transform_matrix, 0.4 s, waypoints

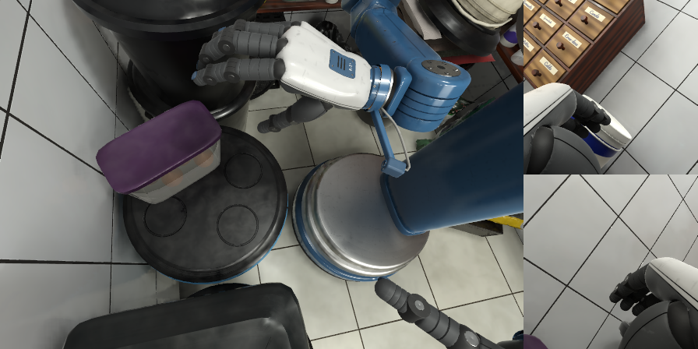R 552 -107 959, 72 -25 -65, 61 -21 76, 130, tips 21 -9 177, 30 142 178, 5 142 178, -18 143 173, -40 142 149. L 465 268 1021, 86 -51 -7, -51 -82 -25, 136, tips 21 15 175, 30 -148 177, 6 -149 178, -18 -150 173, -40 -147 146. Camera 583 143 1298, -12 -33 -93, -98 17 7
right matrix: 0.328 0.611 0.720 0.552 0.945 -0.214 -0.248 -0.107 0.003 0.762 -0.648 0.959; gripper: 0.130; thumb: 0.021 -0.009 0.177; index: 0.030 0.142 0.178; middle: 0.005 0.142 0.178; ring: -0.018 0.143 0.173; little: -0.040 0.142 0.149
left matrix: -0.069 -0.508 0.859 0.465 -0.253 -0.824 -0.508 0.268 0.965 -0.252 -0.072 1.021; gripper: 0.136; thumb: 0.021 0.015 0.175; index: 0.030 -0.148 0.177; middle: 0.006 -0.149 0.178; ring: -0.018 -0.150 0.173; little: -0.040 -0.147 0.146

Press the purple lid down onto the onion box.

right matrix: 0.325 0.609 0.723 0.546 0.946 -0.209 -0.249 -0.106 0.000 0.765 -0.644 0.960; thumb: 0.021 -0.008 0.177
left matrix: -0.069 -0.508 0.859 0.465 -0.253 -0.824 -0.507 0.268 0.965 -0.252 -0.072 1.021
